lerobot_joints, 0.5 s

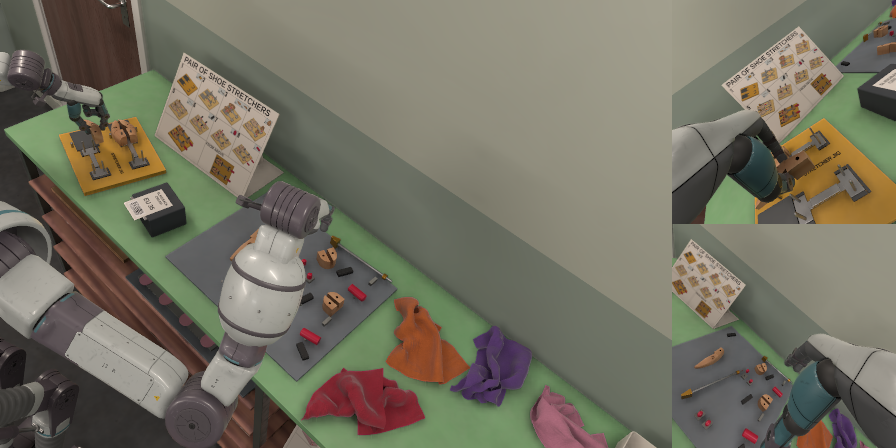R joints 31 68 55 109 78 -110 1, 465 -671 359, 0 0 -100, 100 0 0, 119, tips 21 -14 152, 30 130 154, 6 130 155. L joints 117 62 -88 122 -113 54 -146, 689 166 131, 6 -5 -100, -84 54 -7, 7, tips 22 -40 153, 23 -79 155, 9 -56 78. Torso joints 380. Base. Camera -259 -994 1303, 64 22 -74, 46 -88 13
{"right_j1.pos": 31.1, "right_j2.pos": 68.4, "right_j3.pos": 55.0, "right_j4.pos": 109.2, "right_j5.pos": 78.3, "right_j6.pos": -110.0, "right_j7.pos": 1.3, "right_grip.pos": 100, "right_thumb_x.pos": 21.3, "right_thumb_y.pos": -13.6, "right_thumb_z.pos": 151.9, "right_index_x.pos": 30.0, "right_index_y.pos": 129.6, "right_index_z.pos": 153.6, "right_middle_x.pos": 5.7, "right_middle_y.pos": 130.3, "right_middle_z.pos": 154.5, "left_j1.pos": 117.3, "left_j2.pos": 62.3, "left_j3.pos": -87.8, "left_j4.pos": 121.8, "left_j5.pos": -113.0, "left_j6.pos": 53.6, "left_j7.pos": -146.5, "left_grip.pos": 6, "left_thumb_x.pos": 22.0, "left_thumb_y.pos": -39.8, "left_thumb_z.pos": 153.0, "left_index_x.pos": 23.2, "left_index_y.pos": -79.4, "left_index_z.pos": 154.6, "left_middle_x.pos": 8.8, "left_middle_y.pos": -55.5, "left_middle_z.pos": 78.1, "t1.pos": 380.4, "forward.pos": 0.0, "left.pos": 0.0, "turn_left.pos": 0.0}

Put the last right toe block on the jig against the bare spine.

{"right_j1.pos": 31.1, "right_j2.pos": 68.4, "right_j3.pos": 55.0, "right_j4.pos": 109.1, "right_j5.pos": 78.2, "right_j6.pos": -110.0, "right_j7.pos": 1.2, "right_grip.pos": 100, "right_thumb_x.pos": 21.2, "right_thumb_y.pos": -13.5, "right_thumb_z.pos": 151.9, "right_index_x.pos": 30.0, "right_index_y.pos": 129.5, "right_index_z.pos": 153.6, "right_middle_x.pos": 5.7, "right_middle_y.pos": 130.2, "right_middle_z.pos": 154.5, "left_j1.pos": 114.4, "left_j2.pos": 65.5, "left_j3.pos": -87.8, "left_j4.pos": 116.5, "left_j5.pos": -108.4, "left_j6.pos": 48.5, "left_j7.pos": -157.6, "left_grip.pos": 0, "left_thumb_x.pos": 25.8, "left_thumb_y.pos": -60.2, "left_thumb_z.pos": 146.8, "left_index_x.pos": 26.3, "left_index_y.pos": -60.0, "left_index_z.pos": 148.8, "left_middle_x.pos": 8.8, "left_middle_y.pos": -55.6, "left_middle_z.pos": 78.0, "t1.pos": 380.7, "forward.pos": 0.0, "left.pos": -0.1, "turn_left.pos": 0.0}
